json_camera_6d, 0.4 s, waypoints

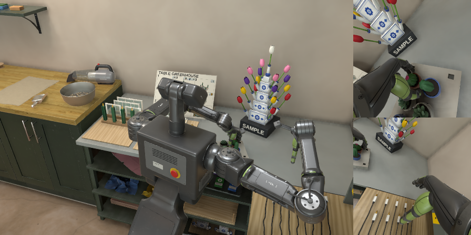R 522 157 1272, 1 85 53, 54 -45 71, 96, tips 15 -12 123, 21 106 124, 4 106 125, -13 107 122, -28 104 102. L 327 147 1668, 1 85 53, -67 40 -63, 57, tips 15 -11 125, 24 -83 126, 6 -83 126, -10 -40 64, -22 -40 58. Base. Camera 1065, -1 -85 -53
{"right": {"position": [0.522, 0.157, 1.272], "rotation": [-0.839, -0.280, 0.466, 0.544, -0.447, 0.710], "gripper": 0.096, "thumb": [0.015, -0.012, 0.123], "index": [0.021, 0.106, 0.124], "middle": [0.004, 0.106, 0.125], "ring": [-0.013, 0.107, 0.122], "little": [-0.028, 0.104, 0.102]}, "left": {"position": [0.327, 0.147, 1.668], "rotation": [0.746, 0.348, -0.567, -0.666, 0.402, -0.629], "gripper": 0.057, "thumb": [0.015, -0.011, 0.125], "index": [0.024, -0.083, 0.126], "middle": [0.006, -0.083, 0.126], "ring": [-0.010, -0.040, 0.064], "little": [-0.022, -0.040, 0.058]}, "base": [0.000, 0.000, 0.000]}

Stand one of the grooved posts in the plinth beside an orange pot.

{"right": {"position": [0.522, 0.157, 1.272], "rotation": [-0.839, -0.279, 0.467, 0.544, -0.447, 0.710], "gripper": 0.096, "thumb": [0.015, -0.012, 0.123], "index": [0.021, 0.106, 0.124], "middle": [0.004, 0.106, 0.125], "ring": [-0.013, 0.107, 0.122], "little": [-0.028, 0.104, 0.102]}, "left": {"position": [0.326, 0.096, 1.637], "rotation": [0.747, 0.348, -0.567, -0.665, 0.403, -0.629], "gripper": 0.057, "thumb": [0.015, -0.010, 0.125], "index": [0.024, -0.083, 0.126], "middle": [0.006, -0.083, 0.126], "ring": [-0.010, -0.040, 0.066], "little": [-0.021, -0.040, 0.059]}, "base": [0.000, 0.000, 0.000]}
